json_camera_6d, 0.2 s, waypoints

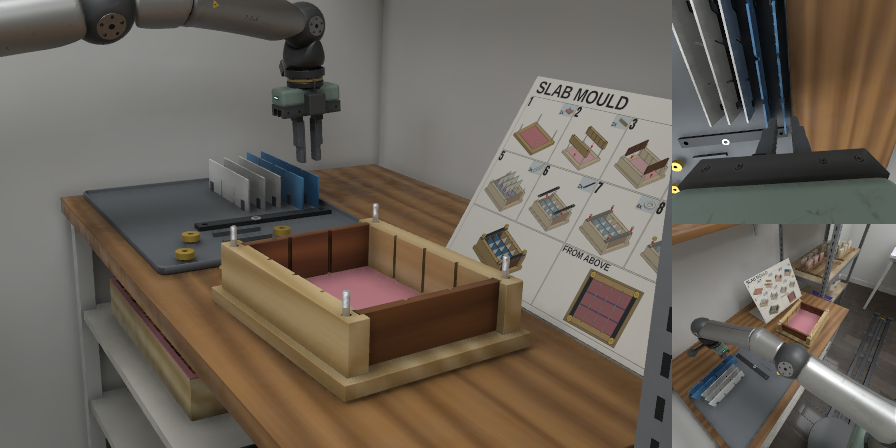R -48 -123 1472, 4 95 31, 88 -18 45, 18. Base. Camera 400, 2 -96 -29
{"arm": {"position": [-0.048, -0.123, 1.472], "rotation": [-0.482, -0.258, 0.837, 0.875, -0.183, 0.448], "gripper": 0.018}, "base": [0.000, 0.000, 0.000]}

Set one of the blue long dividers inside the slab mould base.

{"arm": {"position": [-0.048, -0.109, 1.475], "rotation": [-0.482, -0.258, 0.837, 0.875, -0.183, 0.447], "gripper": 0.018}, "base": [0.000, 0.000, 0.000]}
